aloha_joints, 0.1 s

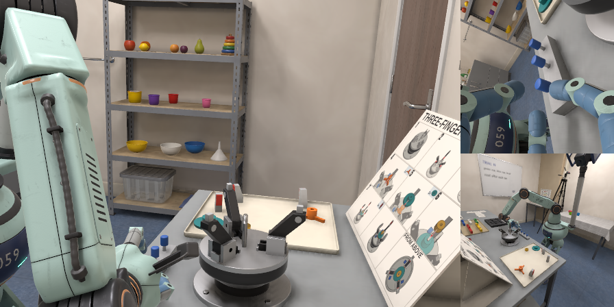R joints 37 57 82 42 102 17, 365 -118 58, -22 93 -28, 7 -27 -96, 28, tips 0 -22 146, 19 11 146, -19 11 147. Torso joints 230. Base. Camera 595 -646 372, -18 95 -24, 98 20 4
[0.642, 0.995, 1.434, 0.726, 1.788, 0.297, 0.20, 0.000, -0.022, 0.146, 0.019, 0.011, 0.146, -0.019, 0.011, 0.147, 0.230, 0.000, 0.000, 0.000]

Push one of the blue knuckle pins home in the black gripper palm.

[0.638, 0.988, 1.450, 0.727, 1.778, 0.291, 0.20, 0.000, -0.022, 0.146, 0.019, 0.011, 0.147, -0.019, 0.011, 0.147, 0.230, 0.000, 0.000, 0.000]
